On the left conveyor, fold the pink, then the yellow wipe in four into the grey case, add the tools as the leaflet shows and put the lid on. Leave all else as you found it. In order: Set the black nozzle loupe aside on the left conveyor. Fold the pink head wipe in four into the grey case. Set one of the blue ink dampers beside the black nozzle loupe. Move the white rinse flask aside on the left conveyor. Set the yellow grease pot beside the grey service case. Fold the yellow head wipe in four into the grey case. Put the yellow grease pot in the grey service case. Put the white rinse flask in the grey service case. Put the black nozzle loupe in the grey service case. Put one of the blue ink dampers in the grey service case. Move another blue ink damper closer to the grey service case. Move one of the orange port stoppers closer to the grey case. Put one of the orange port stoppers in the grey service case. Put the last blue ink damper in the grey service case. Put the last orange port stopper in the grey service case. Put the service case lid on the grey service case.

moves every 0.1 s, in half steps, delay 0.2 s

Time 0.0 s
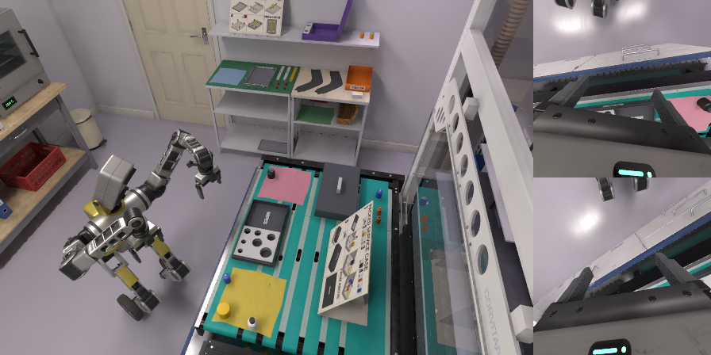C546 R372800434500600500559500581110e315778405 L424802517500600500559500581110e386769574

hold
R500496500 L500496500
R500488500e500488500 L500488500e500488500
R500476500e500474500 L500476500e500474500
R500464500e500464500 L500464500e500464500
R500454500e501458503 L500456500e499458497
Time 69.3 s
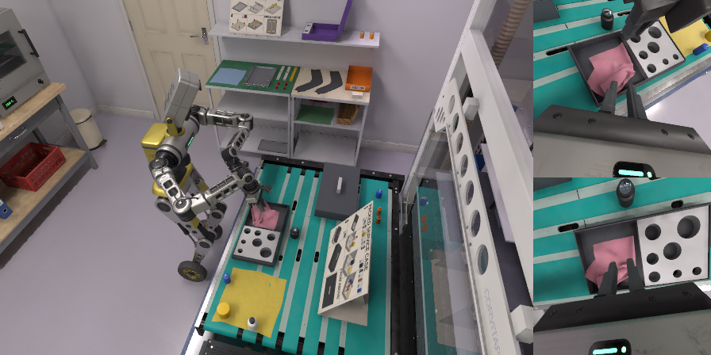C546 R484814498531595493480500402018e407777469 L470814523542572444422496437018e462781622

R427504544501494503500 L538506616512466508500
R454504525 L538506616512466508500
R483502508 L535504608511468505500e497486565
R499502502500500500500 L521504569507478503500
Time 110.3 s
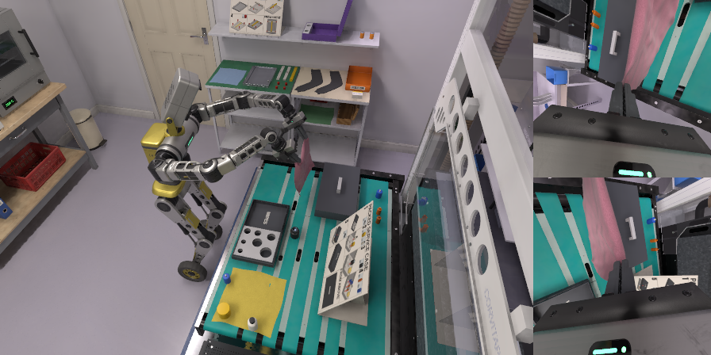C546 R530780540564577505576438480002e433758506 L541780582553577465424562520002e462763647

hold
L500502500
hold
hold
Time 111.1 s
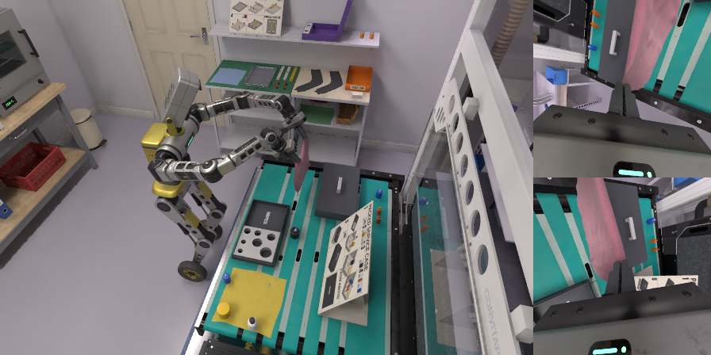C546 R530780540564577505576438480002e433758506 L541780582553577465424562520002e462763648

hold
hold
hold
hold
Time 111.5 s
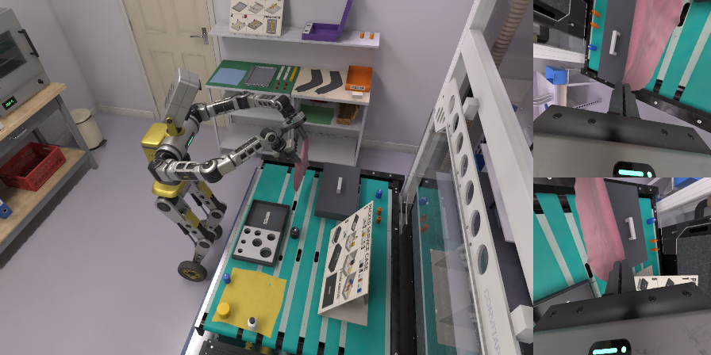C546 R530780540564577505576438480002e433758506 L541780582553577465424562520002e462763648

hold
hold
hold
hold
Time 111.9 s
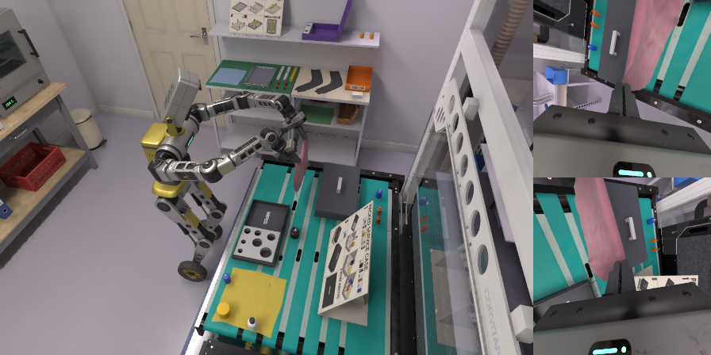C546 R530780540564577505576438480002e433758506 L541780582553577465424562520002e462763648

hold
hold
hold
hold
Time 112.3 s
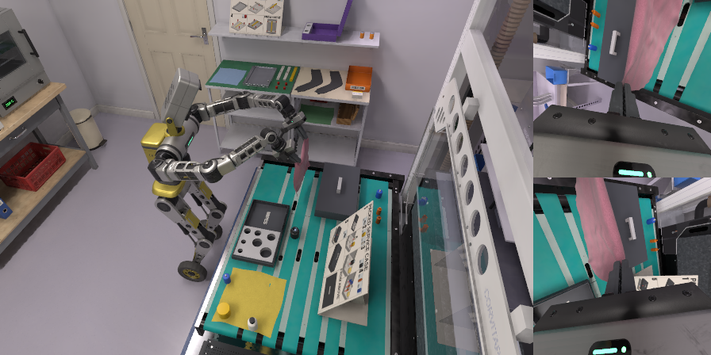C546 R530780540564577505576438480002e433758506 L541780582553577465424562520002e462763648

hold
R520502494499500493500 L522502495499500493500
R543504487495500487500 L544504489496500485500
R556506484495500482500 L557506486496500480500
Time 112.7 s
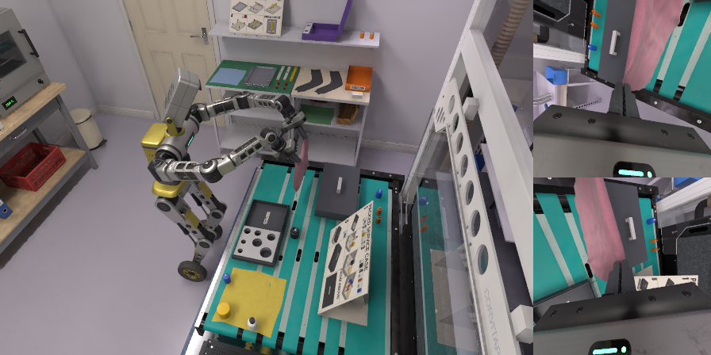C546 R530780540564577505576438480002e433758506 L541780582554577465424562519002e462763648

R558506484494500480500 L557504486494500480500
R554504483494500480500 L554502487496500480500
R548506487495500482500 L548506487497500483500
R523524493 L523524493
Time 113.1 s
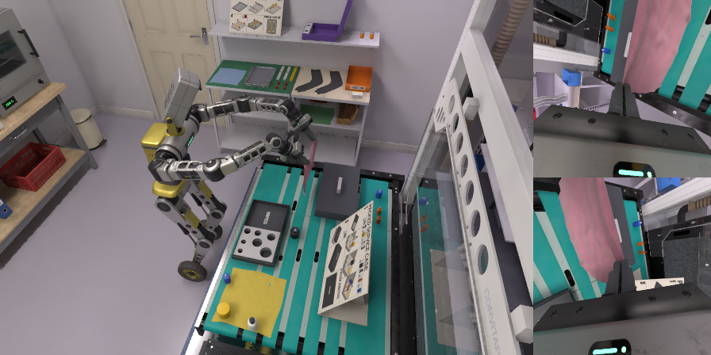C546 R542781537574568502567428483002e435761510 L553781580563568462433572517002e463765642

R497544503502500501500 L497544501500500500500
R478552505504500511500 L479552508502500510500
R470554508505500518500 L472554509502500519500
R464554508505500522500 L463554509505500522500
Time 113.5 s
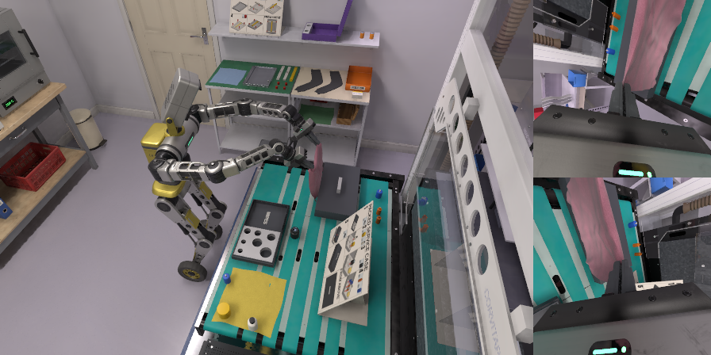C546 R545787536576565502564425483002e437764511 L556788579566565462436575517002e463769640

R457554511506498525500 L457552513507500523500
R452552513506498525500 L450552513506502525500
R448550514506500525500 L448552514505502527500
R448552514508500526500 L448552514505500527500
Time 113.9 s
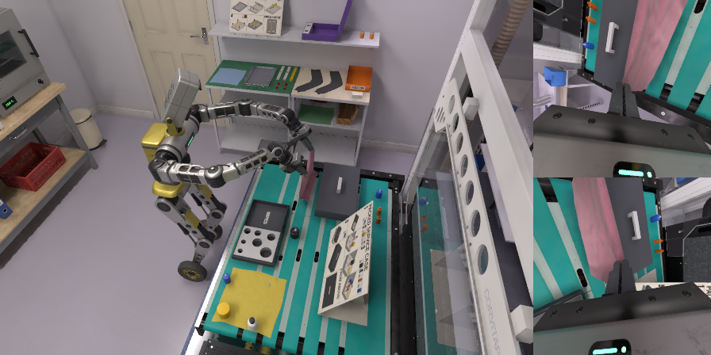C546 R537799538565576505576437481002e436768507 L548799581555576464425563519002e463772645

R446552513508500526500 L447552515507500527500
R445554515507500527500 L445554515507500527500
R445554515507500527500 L445554515507500527500
R444554516507500527500 L445554515507500527500
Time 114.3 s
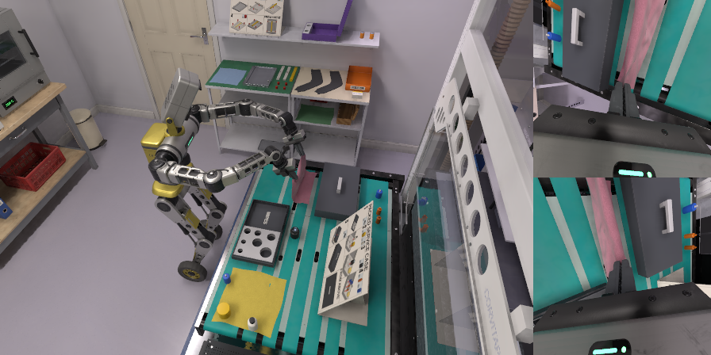C546 R525810541549586510586453478002e435771503 L536810584538587468414546522002e463775649

R443552514505500527500 L442554516508500526500
R443550514505500527500 L442550516508500526500
R442548516507500527500 L442550516507500527500
R442548516508500526500 L443548514505500527500
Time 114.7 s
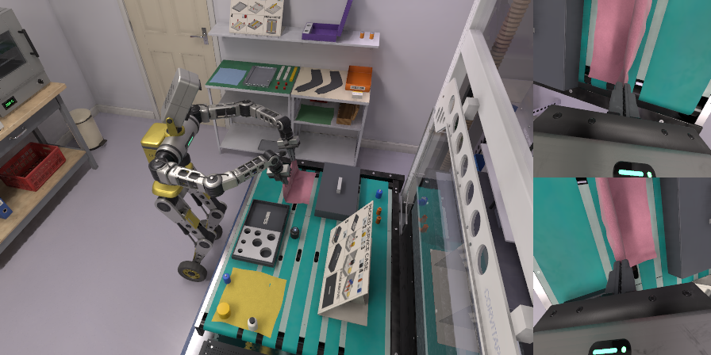C546 R513821544531594514593472476002e434775500 L524822587521594473407528524002e463779653

R445548515506500525500e497514492 L443548514506500525500
R445546515504500524500e498514495 L445544515507500523500e497512512
R447542515503500521500 L447544515508500521500
R448540514503500512500 L450540513505500513500
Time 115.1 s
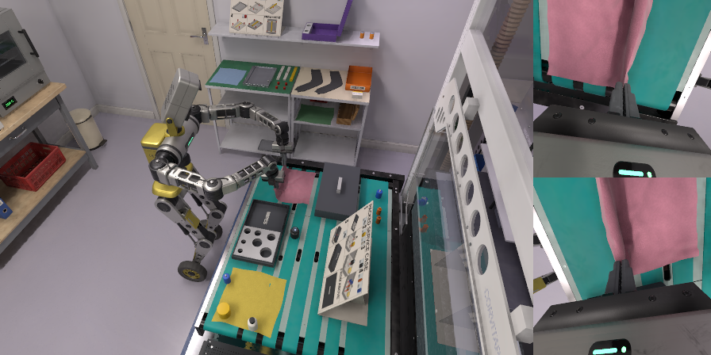C546 R501832547513597518597492475002e433779498 L512832590503597477404509525002e462784655

R450538513502500505500 L450538513
R450534513 L450532514499500502500
R455528512500500500530 L455528512499500502530
R473516507 L473518507
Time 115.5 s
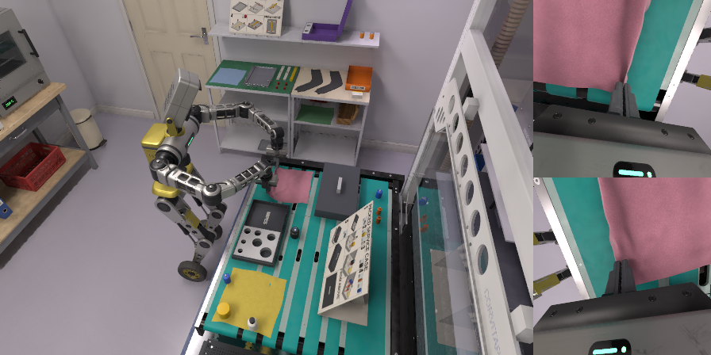C546 R490840550505598520597500475002e431783495 L501841593495598480403500525002e460787660

R490508502
hold
R501498498 L500498500
R500484500 L500486500
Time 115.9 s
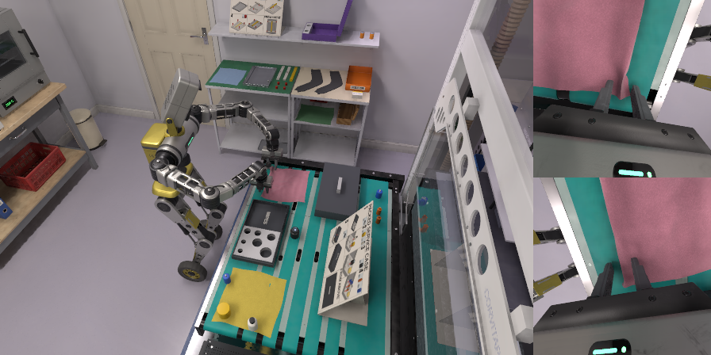C546 R485844552506598520597499475032e429785491 L496844594495598480403500525032e459789665

R502468501 L501468498
R507450499 L505448498
R512434497 L512436497
R530424492 L530426492
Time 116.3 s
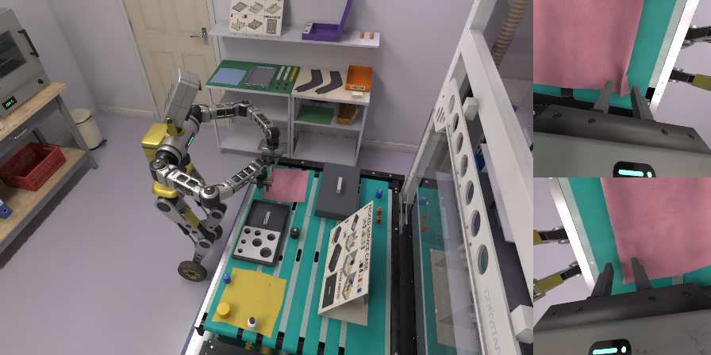C546 R485839551506598520597500475032e429784491 L496839594495598480403500525032e459787665

R543426489 L543426489
R532454493 L531454490
R512484499 L512484497
hold
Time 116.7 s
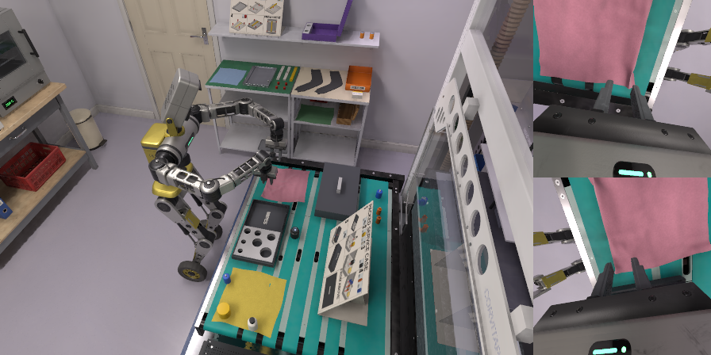C546 R492824550506598520597500475032e431777494 L503824592494598480403500525032e461781660

hold
R528512482490498502504 L528512495509498495504
R557522462482494505500 L559524492520494496500
R568526456478492505500 L569532489524492496500
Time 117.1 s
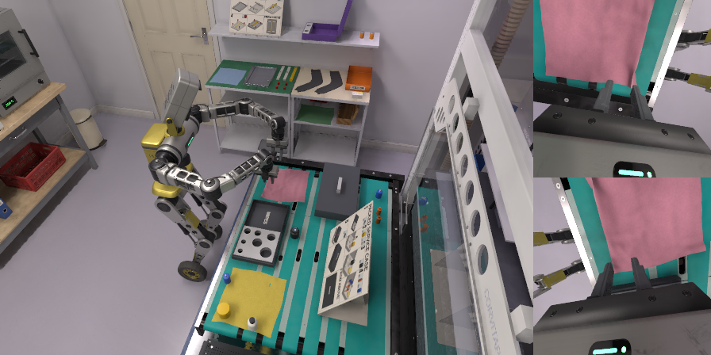C546 R493823549505598520597500475032e432776496 L504823592495598481403500525033e461780659

R564528456478494505500 L561538491522494495500
R548538467481496502500 L544544496516496494500
R532550477487496501500 L527550499511496494500
R519554487 L513550499
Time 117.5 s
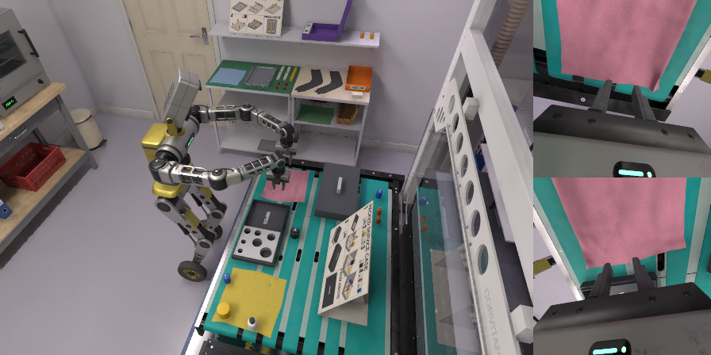C546 R506829540500600505598501480036e438776510 L517831590498600496402499520036e464779642

R509550495 L504544500503500499500
R501542498498500499500 L500536500
R500534500 L500530500
R500526500 L500524500
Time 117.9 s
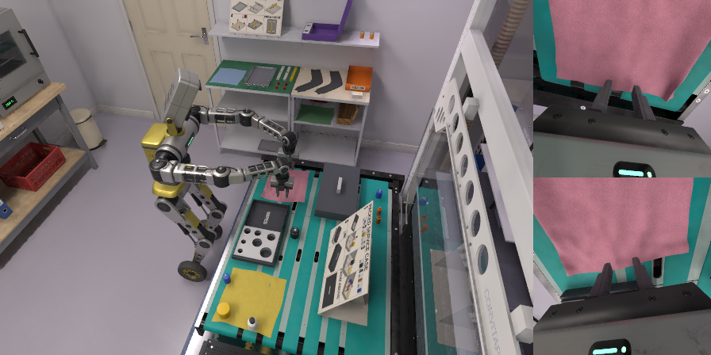C546 R509840538500600501598500481036e440781519 L519841590500600500402500519036e464783636

R500520500 L500518500
R501512503 L499510497
R501508503500500500490 L499508497500500500490
R502508501499500502490 L500508500500500500490
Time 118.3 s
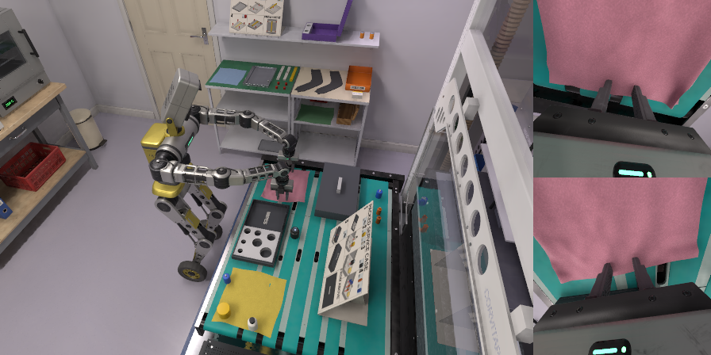C546 R509844538501600500598499481036e440784520 L519844590500600500402500519036e463785635

R501508498502500501490 L501508503500500500490
R501508498500500500490 L502508501500500500490
R502508501500500500490 L502508501500500500492
R500508500500500500492 L502508501500500500492
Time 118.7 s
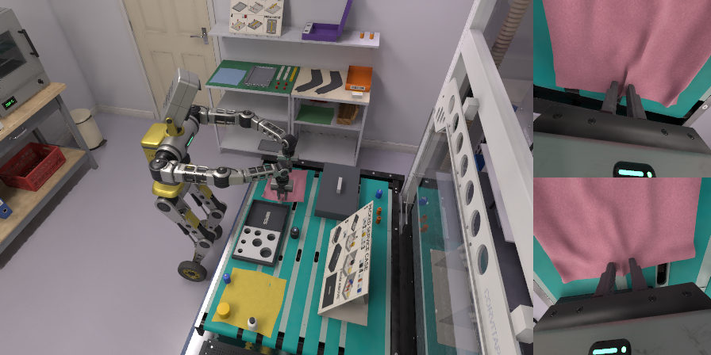C546 R509845538500600500598500481016e440784521 L519845590500600500402500519016e463785635

R500506500502500501493 L503508503500500500495
L502508501
R499508502499500502495
hold
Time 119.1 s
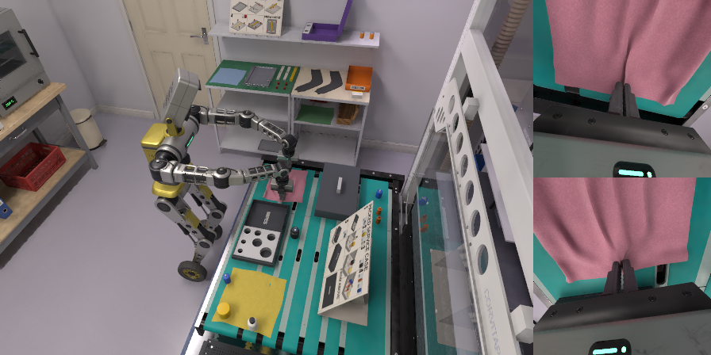C546 R510845538501600500598499481006e440784520 L519845590500600500402500519002e463785635

hold
hold
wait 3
R499470502500500500500 L504472500501502498500
R499434502499502497500 L507434499500502496500
